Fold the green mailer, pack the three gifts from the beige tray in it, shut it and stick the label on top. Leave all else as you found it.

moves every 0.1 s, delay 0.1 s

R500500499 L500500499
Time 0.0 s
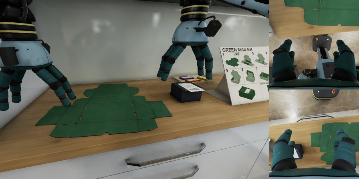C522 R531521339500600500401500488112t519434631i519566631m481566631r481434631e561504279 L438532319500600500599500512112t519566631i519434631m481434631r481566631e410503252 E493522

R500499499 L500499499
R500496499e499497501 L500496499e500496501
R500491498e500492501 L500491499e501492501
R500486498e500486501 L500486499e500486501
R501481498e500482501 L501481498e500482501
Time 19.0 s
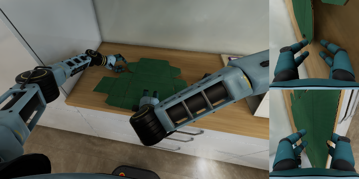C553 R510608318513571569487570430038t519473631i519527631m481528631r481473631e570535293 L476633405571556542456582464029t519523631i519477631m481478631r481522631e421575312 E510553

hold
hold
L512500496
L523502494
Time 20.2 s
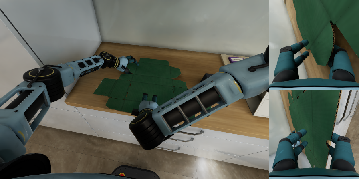C553 R510615316513571569487571430038t519473631i519527631m481528631r481473631e568538295 L494634402571556542456582464029t519523631i519477631m481478631r481522631e425574313 E510553

R499549490 L500499498
R499549492e482531504
R500548493e483529502
R499544495t500497500i500503500m500503500r500497500
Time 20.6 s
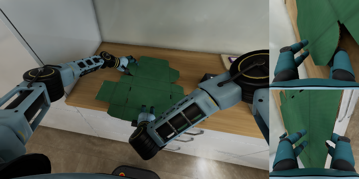C553 R509632314513571570487571431038t519473631i519527631m481528631r481473631e562549297 L494634402571556542456582464029t519523631i519477631m481478631r481523631e426574313 E510553

R497530498499500500500
R495515501497500501500t500495500i500505500m500505500r500494500
R495504503496500501500t500496500i500504500
R494500504496500501500t500495500i500506500m500505500r500494500
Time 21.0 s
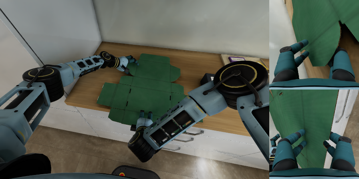C553 R508642313513572568487570429046t519469631i519531631m481531631r481469631e558556297 L494633402571556542456582464029t519523631i519477631m481478631r481523631e426574313 E510553

R494500505497500501500t500496500m500504500
R493500504497499501500t500495500i500506500m500506500r500495500
R493500504496499501500t500496500r500496500
R493499504496500501500t500495500i500505500m500506500r500495500
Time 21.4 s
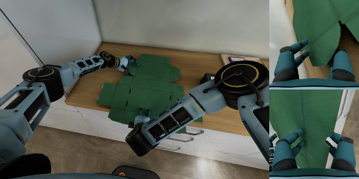C553 R505642315512575565486566426057t519464631i519536631m481536631r481464631e558556297 L494633402571556542456582464029t519523631i519477631m481478631r481523631e426574313 E510553

R494499505496500501500t500496500i500504500r500495500
R494499505497500501500t500495500i500506500m500505500r500494500
R494500505497500501500t500496500m500504500 Lt500499499
R493500504497500501500t500495500i500506500m500506500r500495500
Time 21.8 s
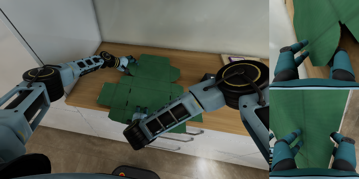C553 R503642317512578562486563423067t519458631i519542631m481541631r481458631e558556297 L494633402571556542456582464029t519523631i519477631m481478631r481523631e426574313 E510553

R493500504497500501500t500496500r500496500
R494501504497500501500t500497500
R496508503r500498500
R499516501 Lt500500501
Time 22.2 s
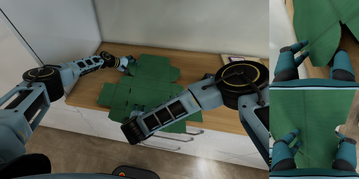C553 R501643319511580559485560421076t519454631i519546631m481546631r481454631e557556297 L494633402571556542456582464029t519522630i519477631m481478631r481523631e426574313 E510553

R500515499
R501509498499499500500 Lt500500501
R501505499
Ri500498500m500498500r500504501
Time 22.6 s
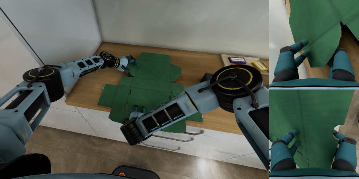C553 R500646319511580559485560421080t519450631i519546631m481546631r481449630e556559298 L494633402571556542456583464029t519523631i519477631m481478631r481523631e426574314 E510553

Rt500508501i500491500m500490500r500512501
Rr500513501
L501497499505502499500
Ri500496500r500511501 L501492498515507496500t500499499
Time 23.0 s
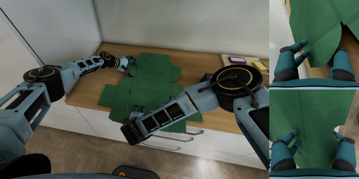C553 R500646320511580559485560422072t519451631i519539631m481539631r481451630e556559297 L494633402571556542456583465029t519523632i519477631m481478631r481523631e426574314 E510553

L501488499524511494500
Ri500499500r500510501 L500486499528513493500
Rt500505500i500502500m500502500r500508501 L499483498530515494500
Rt500504500i500504500m500504500r500506501 L500477495529517496500
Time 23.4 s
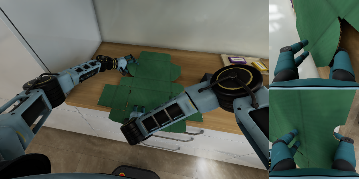C553 R500646320511580559485560422070t519451631i519537631m481537631r481451630e556559298 L495629402580539545459591494030t519524631i519477631m481477631r481523631e424580311 E510553

Rt500503501i500505500m500505500r500505501 L500471492529518498500
Rt500503501i500505500m500505500r500504501 L500467489528519500500
Rt500503501 L500465486528519502500t500499500i500499500m500499500r500501500
Ri500503500m500503500r500505501 L500465482528519504500
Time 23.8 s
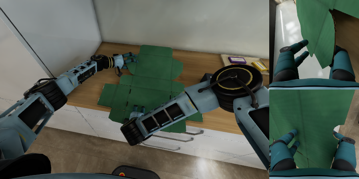C553 R500646320511580560486561422077t519449631i519542631m481542631r481449630e556559298 L495619399590523537464587533030t519524631i519477631m481477631r481524631e423584309 E510553

Rr500505501 L500467478529518506500t500499500i500498500m500498500
Rt500506501i500498500m500498500r500508501 L499469474529517507500t500499500i500499500
Rt500509501i500493500m500493500r500513501 L499471471529516509500t500501499i500498500m500498500r500500499
Rt500510501r500514501 L498473468529515510500
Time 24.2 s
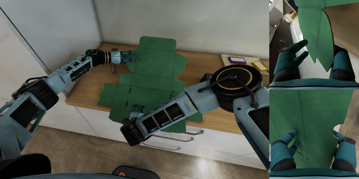C553 R500646320511579560486561422078t519449630i519543631m481542631r481449630e556559298 L495608391595520525468567568032t519524631i519476631m481476631r481526631e417582308 E510553

L498476465529514512500t500503499i500497500m500497500r500501499
Rt500507501i500499500m500499500r500511501 L498480462529512513500t500502500m500498500
Rt500505501i500502500m500502500r500508501 L498485459529510514500t500504500i500497500m500497500r500502500
Ri500504500m500504500r500506501 L498490457529509515500t500503501
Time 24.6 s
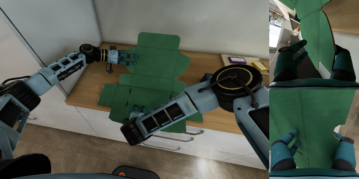C553 R500646320511579560485561422071t519451630i519538631m481537631r481451630e556559298 L493600379595527519473534590038t519528630i519473631m481473631r481529631e405579304 E510553

Rt500504501i500504500m500504500 L499495455528509516500t500504500i500497500m500496500r500502500
Ri500504500m500504500r500506501 L499498453527508516500t500501500i500497500m500497500
Rt499505501i500503500m500503500 L499502451525507517500t500503500i500495500m500495500r500503500
Rt499505501i500503500m500503500r500507501 L498505449522507518500
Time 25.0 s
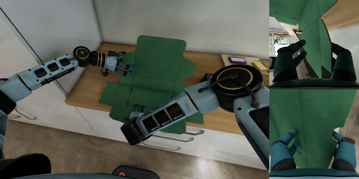C553 R501646320511580559485560422077t519448630i519542631m481541631r481448630e557559297 L492599364590537521478497598045t519532631i519470631m481470631r481533631e393574296 E510553

Ri500501500m500501500 L497509451517506518500t500504500i500494500m500494500r500504500e478474484
Rt500507501i500497500m500497500r500510501 L497512455512504517500t500503500m500496500r500502500e484479487
Rt500510501i500493500m500493500r500514501 L497515459509503515500t500505500i500494500m500494500r500504500e488486488
L498517462506503513500m500496500e491491490
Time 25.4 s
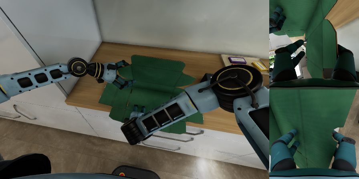C553 R501646320511580559485560421077t519449631i519542631m481541631r481449630e557559297 L490603348582551526487473595057t519538631i519465631m481465631r481536631e384566290 E510553

L498519463505503512500t500505500i500494500m500494500r500506500
Rt499506501i500499500m500500501r500509501 L497522464504503511500t500504500
Rt499505501i500503500m500503500r500507501 L496525466503502509500t500506500i500494500m500494500r500506500
Rt499504501i500504500m500504500r500506501 L495527468502502507500
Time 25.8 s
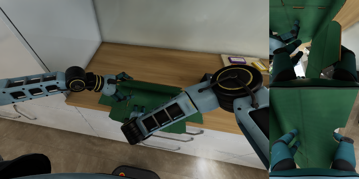C553 R500646320511580559485560421070t519451631i519537631m481537632r481451630e556559298 L488610335576560527494465594069t519545631i519459631m481459631r481541631e381563286 E510553

Rt500504501i500505500m500504500r500505501 L497518481t500499500i500499500m500499500r500500501
Rt500503500i500504500m500504500 L501501501499501499500t500496500i500501500m500501500r500499500
Ri500503500r500505501 L505485519498499496500i500505500m500505500r500494500
Ri500503500m500503500 L506477528497498494500t500486500i500523498m500523498r500477497
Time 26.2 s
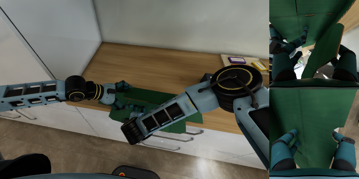C553 R500646320511580559485560421076t519450631i519542631m481541632r481450631e557559298 L487614331574562526496464593072t519546631i519457631m481457631r481542631e380564284 E510553

Ri500501500m500501500 L506476531496498492500t500477498i500535492m500535492r500465492
L506477533495497491500t500468494i500546483m500546483r500455483
Rt500505501i500499500m500499500r500507501 L506480536493497489500t500498500i500492501m500492501r500509501
Ri500498500m500498500r500508501 L506483539491497487500t500509502r500522506
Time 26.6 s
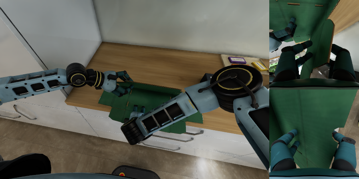C553 R500646320511580559485560421077t519450630i519543631m481543632r481449631e556559298 L489606342579556525491470595011t519521628i519494623m481492624r481507624e382564287 E510553

Rt500506501 L505486540490496485500t500512503i500475508m500474507r500527507
Ri500498500 L505487541489496484500m500489502r500512502
Rt499505501i500499500 L505489542487495484500t500500501i500498501m500499501r500501501
Rt499504501i500501500m500501500r500506501 L506493543482494484500t500498500m500502500
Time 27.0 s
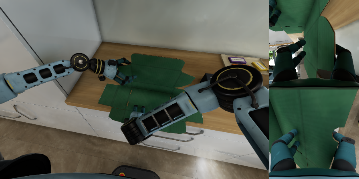C553 R500646320511580559485560421075t519450631i519542631m481541632r481450631e556559298 L491601356587545522483485597046t519533631i519470631m481468631r481533631e387568292 E510553

L506498545477492485500
Ri500502500m500502500r500505501 L506503547472490486500t500497500
Ri500501500m500500499r500507501 L505507548468489487500t500498500m500501500r500499500
Rt500508501i500496500m500496500r500511501 L505508549466489487500
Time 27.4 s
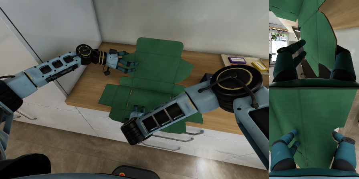C553 R500646320511580559485560421077t519450631i519542631m481542632r481449631e556559298 L493600372592534518475517595044t519530631i519470631m481470631r481530631e396574299 E510553

Rt500509501i500494500m500494500r500513501 L499507540472489492500t500502500i500497500m500498500r500503500
Ri500494500 L489504525484489500500
Ri500497500m500497500r500511501 L479501511496491508500t500505500i500495500m500495500r500505500
Rt500505500i500501500m500501500r500508501 L473499503502493513500
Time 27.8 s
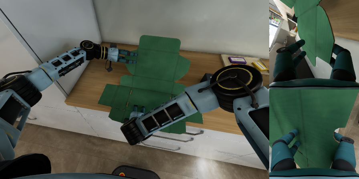C553 R500646320511580559485560421070t519451631i519538631m481537631r481451631e556559297 L492602385592533520466545583047t519532631i519468631m481469631r481532631e406576306 E510553

Rt500504500i500504500m500503500r500506501 L473498498506498515500t500506500i500494500m500494500r500505500
Rm500504500r500505501 L475497493508505517500
Rt499503501i500504500m500504500 L477496486511513520500t500505500i500494500m500494500r500506500
Ri500503500m500504500r500505501 L479494478513522523500
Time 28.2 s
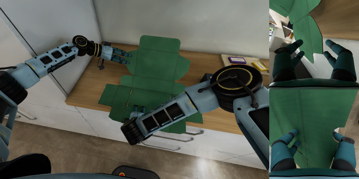C553 R500646320511580559485560421074t519450631i519540631m481540631r481450631e556559297 L482602384585547523459532585058t519538632i519463631m481463631r481537631e400570304 E510553

Ri500503500 L482493471515530524500t500505500i500495500m500495500r500505500
Rr500505501 L486492467516535524500
Rt500507501i500497500m500496500r500510501 L491493466516538524500t500504500i500496500m500496500r500504500
Rt500509501i500493500m500493500r500513501 L496495466516540523500i500497500m500497500e507481508
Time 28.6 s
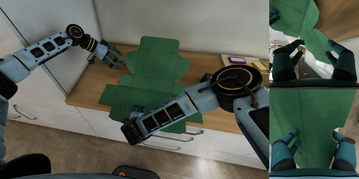C553 R500646320511580559485560421078t519449631i519543632m481542631r481449631e556559298 L476600374574567507485506599068t519542632i519458631m481458631r481542631e397563304 E510553

L502498468516541522500t500504500i500495500m500495500r500505500
L508501470516542521500
L514505472516542520500t500505500i500495500m500495500r500505500
L521508473517542518500
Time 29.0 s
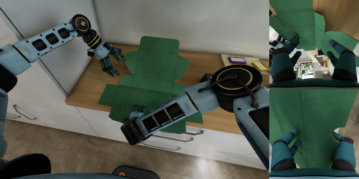C553 R500646320511580559485560422070t519451631i519537632m481536631r481451631e556559297 L476601363554584491534489594076t519546632i519454631m481454631r481546632e400558306 E510553

Rt500506500i500502500m500502500r500509500 L527511476517543516500t500505500i500495500m500495500r500505500
Rt500505500i500504500m500504500r500507500 L532514479517543515500
Rt500504500i500505500m500505500r500506500 L536517481516543514500t500505500i500495500m500495500r500506500
Rt500503501m500505500r500505501 L539521482516543514500
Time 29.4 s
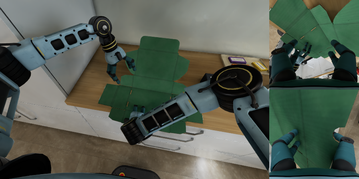C553 R500646320511580559485560421072t519451631i519539632m481538631r481451631e556559297 L484605355530595488577483561086t519551632i519449631m481449631r481551632e408556312 E510553

Ri500504500m500504500r500505501 L540528483516543513500t500505500i500494500m500494500r500506500
Rm500503500r500504501 L541536485515542513500
Rt499503501 L540547489512540512500t500504499i500495499m500495499r500505499
Rt499506501i500498500m500498500r500509501 L539558494509535510500
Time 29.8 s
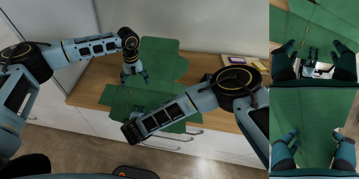C553 R500646320511580559485560421077t519449631i519543632m481542631r481449631e556559298 L497616350509599495599491511097t518557632i519444632m481444631r481556632e423556317 E510553

Rt500509501i500493500m500493500r500513501 L530558498505526507500i500498500m500498500
L518547499503515504500t500501500r500501500
Rt500508500 L507534499m500499500
Rm500498500 L501527499
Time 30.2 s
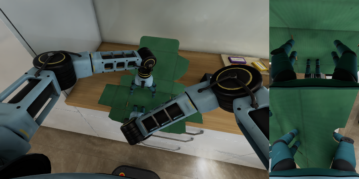C553 R500646320511580559486560421070t519451631i519538632m481537632r481451631e556559297 L507634349499600499598500482102t518559631i519441631m481441631r481559631e438563318 E510553

L499520499
Rt500506501i500502500m500502500r500509501
Rt500504501i500504500m500503500r500507501 L499508500
Ri500505500m500505500r500506501
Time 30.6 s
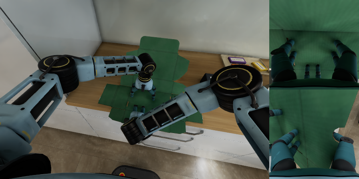C553 R500646320511580559485560421070t519451631i519537632m481537632r481451631e556559298 L507639350500600500598500481102t518559631i519440631m481440631r481559631e440566318 E510553

Rt500504501m500505500r500505501
Ri500504500 Lm500501501
R502502499t500503500i500502500r500504500
R513496495499501500500t500501500i500499500m500499500r500502500e508493500
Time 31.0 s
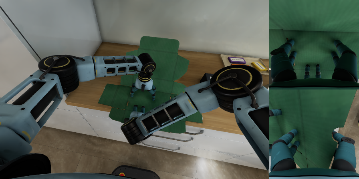C552 R500647320511580559486560421076t519449631i519542632m481541632r481449631e556559298 L507639350500600500598500481102t518559631i519440631m481440631r481559631e440566318 E510553

R525490490500501500500t500498500i500501500m500501500r500498500e519486500
R535484486501502500500t500497500i500502500r500497500e526481499
R538482484t500496500i500510500m500510500r500496500
R538481484501502500500t499500500r500499500
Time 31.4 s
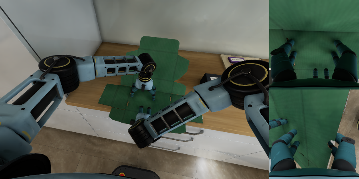C553 R508643317511580559485560422079t519448631i519543632m481542632r481448631e561556298 L507639350500600500598500481102t518559631i519440631m481440631r481559631e440566318 E510553

R536480485501502499500t500501500r500501500 Li500501500m500502500
R527473491
R517466499t500501501i500500499m500500499r500502501 Lm500502501
R510463509t500501500i500500499m500501499r500501500e517469492
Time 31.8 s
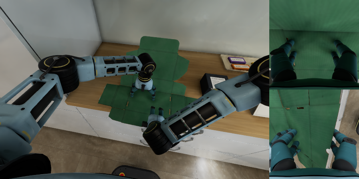C553 R519635312512579560483561423088t519448631i519552632m481551631r481448631e572549296 L507639350500600500598500481102t518559631i519440631m481440631r481559631e440566318 E510553

R507463517i500501500r500501500 Li500502501
R506467523t500510501i500485502m500485502r500515501
R506472526t500520500i500468500m500467500r500531499 Lm500502501r500500501
R506480529501500500500t500530497i500452494m500451494r500545492 Lt500500501
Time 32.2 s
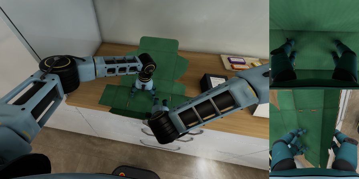C553 R522624317513579560484561423081t519453632i519551631m481551631r481455632e578540293 L507639350500600500598500482102t519559631i519441631m481440631r481559631e440566318 E510553

R507487532t500526496i500454490m500454490r500540489 Lm500502501
R507493533t500489500i500511499m500511499r500482500
R507501534i500530501m500529501e503500498
R508511534i500533503m500533503e499506501 Li500503501m500503501r500499501
